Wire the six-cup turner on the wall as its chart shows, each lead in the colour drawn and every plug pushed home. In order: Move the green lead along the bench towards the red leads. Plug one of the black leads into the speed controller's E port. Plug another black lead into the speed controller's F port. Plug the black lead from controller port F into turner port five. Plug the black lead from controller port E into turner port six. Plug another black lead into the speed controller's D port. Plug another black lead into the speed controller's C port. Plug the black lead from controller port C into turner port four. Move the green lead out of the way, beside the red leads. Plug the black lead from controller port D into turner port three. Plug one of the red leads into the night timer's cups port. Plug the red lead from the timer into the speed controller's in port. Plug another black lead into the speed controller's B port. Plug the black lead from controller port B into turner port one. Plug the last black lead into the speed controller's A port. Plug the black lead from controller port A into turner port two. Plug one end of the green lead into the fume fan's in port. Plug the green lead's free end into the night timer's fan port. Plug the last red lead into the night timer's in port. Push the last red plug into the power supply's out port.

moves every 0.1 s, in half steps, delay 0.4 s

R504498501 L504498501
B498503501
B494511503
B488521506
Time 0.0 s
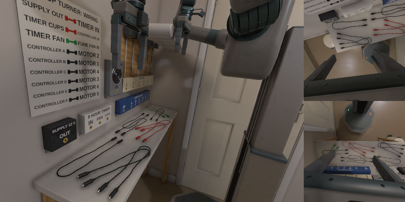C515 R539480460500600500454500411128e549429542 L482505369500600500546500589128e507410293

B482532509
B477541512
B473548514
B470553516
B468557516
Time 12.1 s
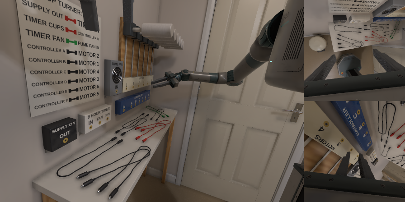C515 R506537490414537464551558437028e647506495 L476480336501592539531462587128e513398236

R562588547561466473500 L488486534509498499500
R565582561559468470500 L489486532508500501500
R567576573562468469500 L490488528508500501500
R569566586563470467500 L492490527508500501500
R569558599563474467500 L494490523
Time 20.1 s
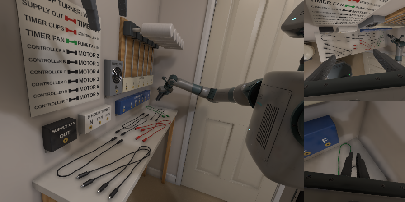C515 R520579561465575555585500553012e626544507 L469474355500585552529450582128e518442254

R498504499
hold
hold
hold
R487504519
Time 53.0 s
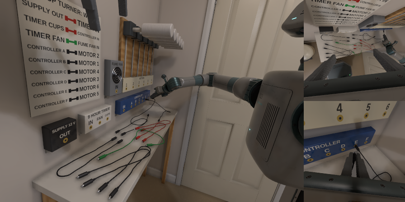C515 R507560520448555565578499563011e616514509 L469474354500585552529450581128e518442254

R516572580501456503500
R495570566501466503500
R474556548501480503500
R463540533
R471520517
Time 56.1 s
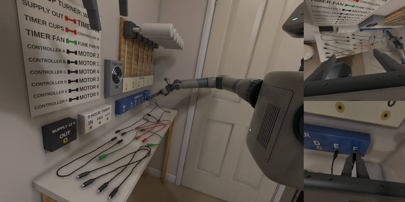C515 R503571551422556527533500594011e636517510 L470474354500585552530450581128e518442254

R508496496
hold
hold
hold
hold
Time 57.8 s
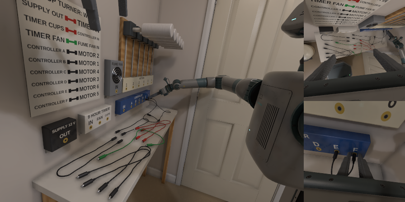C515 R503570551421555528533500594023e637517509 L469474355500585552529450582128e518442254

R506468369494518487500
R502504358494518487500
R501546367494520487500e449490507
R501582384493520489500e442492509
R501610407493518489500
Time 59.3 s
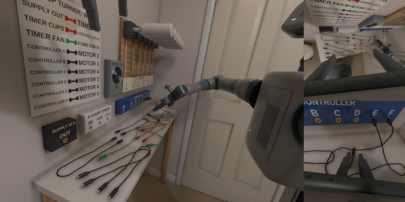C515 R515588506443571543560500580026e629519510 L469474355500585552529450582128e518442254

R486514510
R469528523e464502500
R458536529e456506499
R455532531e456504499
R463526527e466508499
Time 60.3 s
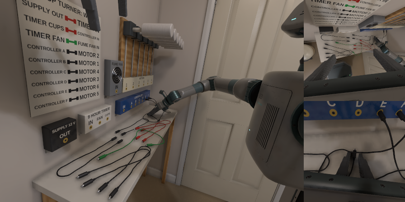C515 R506597512444571542560500580026e621521510 L469474355500585552529450582128e518442254

hold
R501498498500500500473
hold
hold
hold
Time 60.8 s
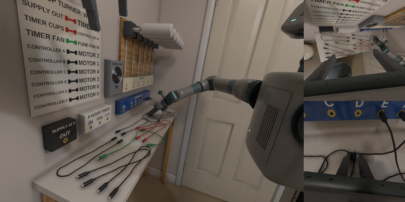C515 R505598513443571542560500580026e619521510 L469474355500585552529450582128e518442254

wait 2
R521486484500498500500
R541470468500496500500
R561438454499490502500
R566410451500486500500
R551378465500484500500
R529358485498482499500
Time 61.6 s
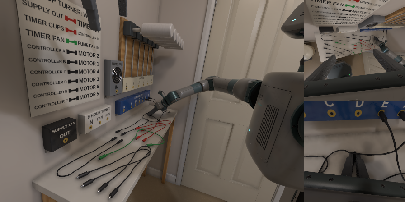C515 R506597512443571542559500580011e622521510 L469474355500585552529450582128e518442254

R510354520498482499500
R500358553498482499500e545470493
R495366579500482500500
R492370593502482501500
R493376597501484503500
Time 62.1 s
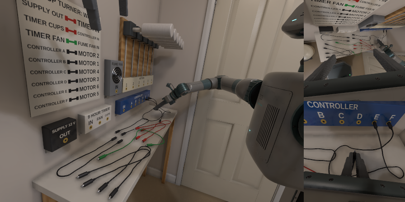C515 R516578505439571537552500585011e635517510 L470474355500585552529450581128e518442254

R491382597501484503500
R481400589502486501500
R469422580502488501500
R455458560502492501500
R452488540
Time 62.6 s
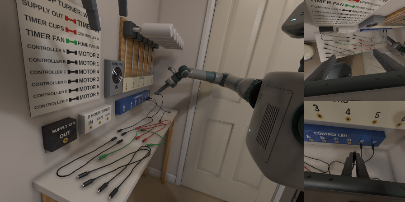C515 R515551521436571528540500591011e643512509 L469474355500585552529450582128e518442254

R463502521
hold
R496498501
hold
hold
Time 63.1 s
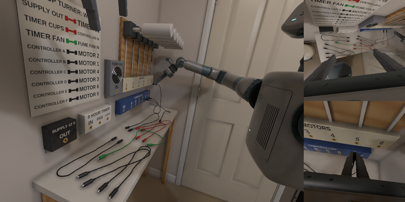C515 R508537537433571523533501595011e635508509 L469474355500585552529450582128e518442254

hold
R491498501
R483496505
R479496505e470484500
R478496507e470486500
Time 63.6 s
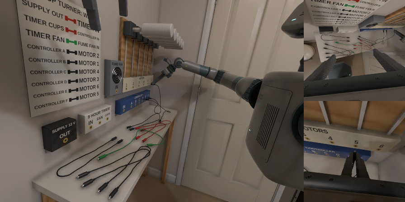C515 R506538538433571523533500594011e633508509 L470474355500585552529450582128e518442254

R475496506
R475496506
R472498507
R469498508
R471498509
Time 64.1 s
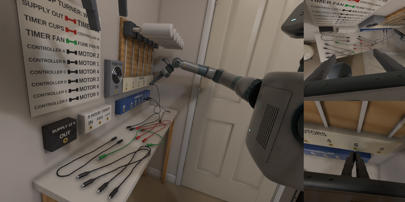C515 R502538540433571523533500595011e630506509 L469474355500585552529450582128e518442254

R478498507
R494498500
R505498498
R506498496
R506498496
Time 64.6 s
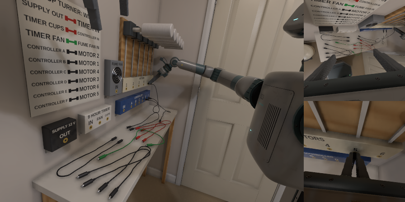C515 R499538541434572522533500595011e625505509 L470474355500585552530450581128e518442254

hold
hold
hold
hold
R499498496
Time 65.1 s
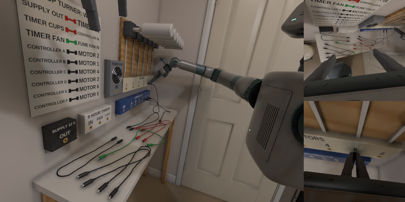C515 R499538541433571523533500594011e626506509 L469474355500585552529450582128e518442254

R499498497498500499512
hold
hold
hold
R506492496
R530472487502496501500
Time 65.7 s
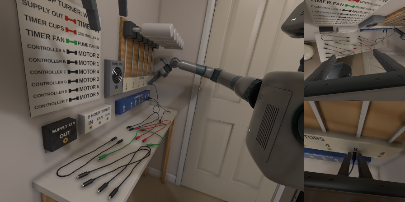C515 R499538541433571523533500594023e626506509 L469474355500585552529450582128e518442254

R559450477502490501500
R595442460500476500500
R616452444500462500500
R618488419500450500500
R608528394500444500515
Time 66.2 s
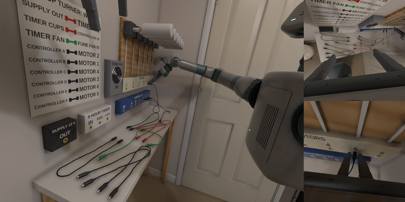C515 R502535539433571522531500595023e630506509 L469474355500585552529450582128e518442254

R590558373498442499500
R579572362498442499500
R571578360498442499500
R566586362498442499500
R549604380498440499500
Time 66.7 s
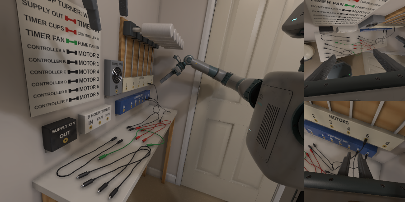C515 R523533525429570503503499600036e648511508 L470474355500585552529450581128e518442254

R530624404498438499500
R503640439498438499500
R482646472498444499500
R474638491500452500500
R475624499500462500500e412496522 Le497502501
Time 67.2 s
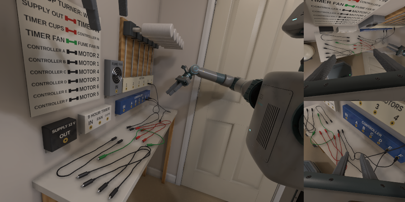C515 R536551499434571474463499593038e663518504 L470474355500585552529450581128e518442254

R483602500502474501500
R491580501502486501500
R498550499503494499500
hold
hold
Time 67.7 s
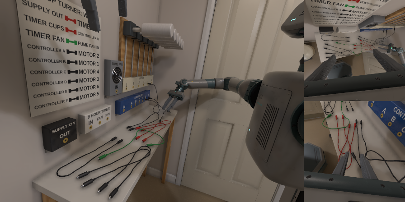C515 R532580494448570451432501573038e651518507 L469474355500585552529450582128e518442254

hold
hold
R486506480
R473514463
R466526454
R469532457
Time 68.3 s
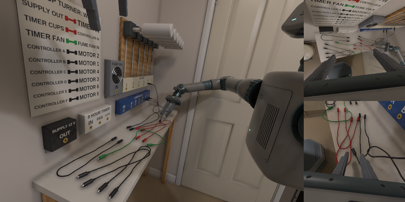C515 R532589494451571450429500570038e645518508 L469474355500585552529450582128e518442254

R478534471
R489532483
R495520496
R496510501
R497500503
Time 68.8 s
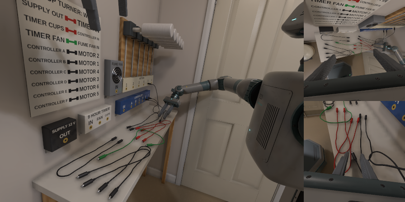C515 R527593488451571450429500570038e640519509 L469474355500585552529450582128e518442254

hold
hold
R500500500500500500462
hold
hold
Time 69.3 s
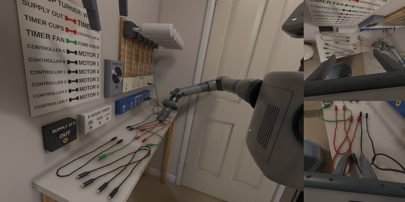C515 R525597487451571449429500570038e637519509 L470474355500585552529450581128e518442254

hold
hold
hold
R501472498500502500500
R503440499500508500500
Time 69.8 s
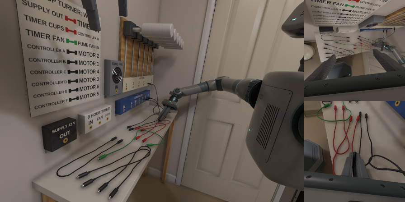C515 R525597487450571449429500570011e637520509 L469474355500585552529450582128e518442254

R509396505500520500500
R522370510500532500500
R543356522500542500500
R564358535500546500500
R575364552500548500500
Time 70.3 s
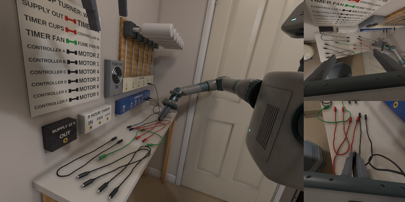C515 R524594487450571450430500571011e639519509 L469474355500585552529450582128e518442254

R575374569500550500500e593524465
R558394599500552500500e562522475
R538416626500554500500
R512438651500554500500
R492452661500552500500
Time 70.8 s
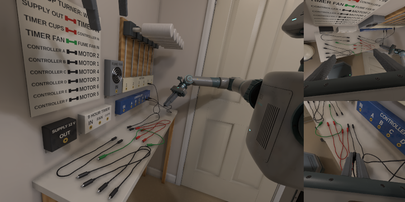C515 R534566493438571467453500588011e660519505 L470474355500585552529450581128e518442254

R466452660500552500500
R446448653501552498500
R426440641503552499500
R416440629503550499500
R411450613503542499500
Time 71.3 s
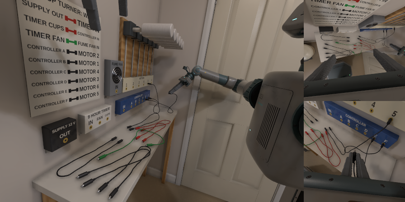C515 R541549519430571492489501599011e668521502 L469474355500585552529450582128e518442254

R411466594502534501500
R418488569504522501500e407464511
R431504545504514501500
R454508522
hold
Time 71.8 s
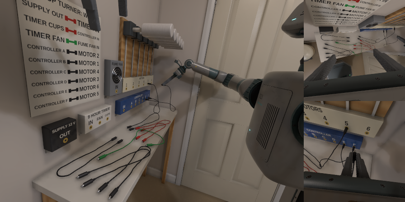C515 R527538549432572516524501597011e649512508 L469474355500585552529450582128e518442254

hold
R499498497
hold
hold
hold
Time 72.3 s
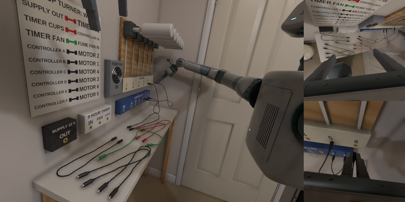C515 R514538559434571524534500594011e635507509 L469474355500585552529450582128e518442254

hold
R496498501498500493500
R490496503496500486500
R486496504493500483500
R487496502495500483500
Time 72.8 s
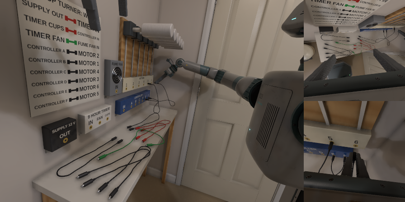C515 R514538559434571524534500594011e635507509 L469474355500585552529450582128e518442254

R485496501
R482496502
R479496505
R474498508
R471498509
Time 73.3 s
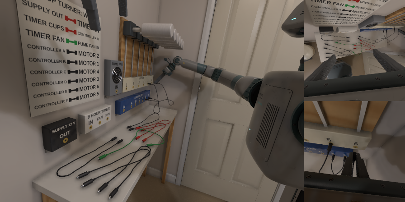C515 R511538560440577521534500594011e627504509 L469474355500585552529450582128e518442254

R469496510
R471496509
R476498508
R488498504
R500498500
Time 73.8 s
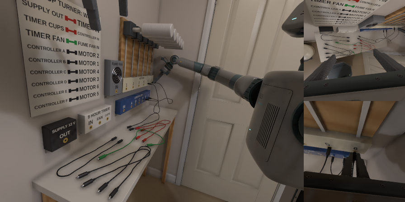C515 R508538562442579521533500594011e620503509 L470474355500585552529450581128e518442254

R503498499
hold
hold
R496496499
hold
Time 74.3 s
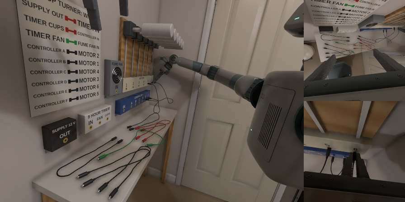C515 R507538562443580520533500594011e618502509 L470474355500585552529450581128e518442254

hold
hold
hold
R489496500
R482496504
R476496506
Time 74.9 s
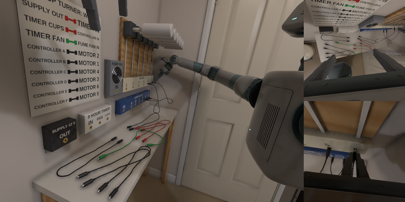C515 R507538562442579521534500594011e620503509 L469474355500585552529450582128e518442254

R471496509501502503500
hold
R476498508
R488498504
R500498500
R503498499
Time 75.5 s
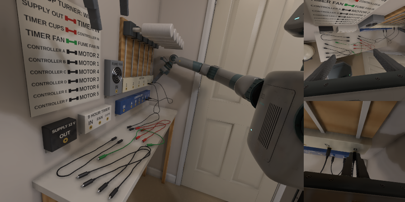C515 R507538562444580519533501594011e617502508 L470474354500585552530450581128e518442254

hold
hold
hold
hold
hold
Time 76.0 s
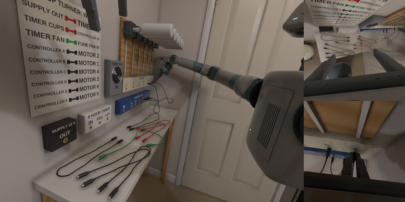C515 R507538562443579521534500594011e619503509 L469474355500585552529450582128e518442254

hold
R499496497501500503510
R499496497501500503509
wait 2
R503496497501500503500
R503498497505500515500
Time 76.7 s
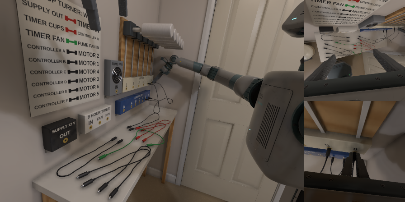C515 R507538562442579521534500594011e620503509 L469474355500585552529450582128e518442254

R503500499510498527500
R504500499510498527500
R503498497
hold
R499496496
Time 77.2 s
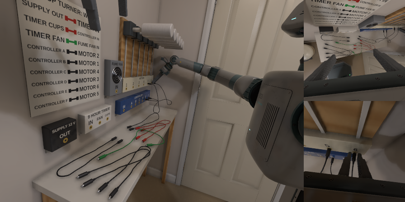C515 R507538562440577522534500594020e622504509 L469474355500585552529450582128e518442254

hold
R501498496500500500480
R503498497
hold
hold
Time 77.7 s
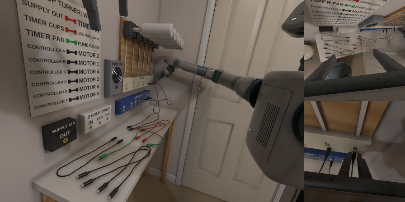C515 R507538562431568524533500594020e629508509 L469474355500585552529450582128e518442254

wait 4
R494496500
R487496502
R477496505
R471496509
R471498509
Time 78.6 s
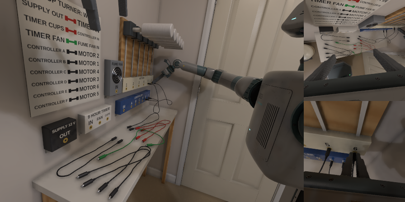C515 R507538562431568524534500594011e630508509 L469474355500585552529450582128e518442254

R478498507
R493498502
R504498499
R505498498
hold
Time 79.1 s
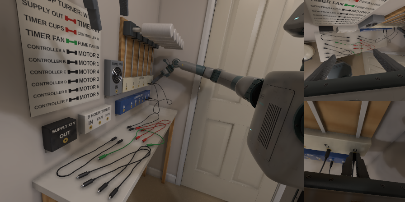C515 R506538562433570523533501594011e626507509 L470474355500585552530450581128e518442254

R501496496
hold
hold
hold
hold
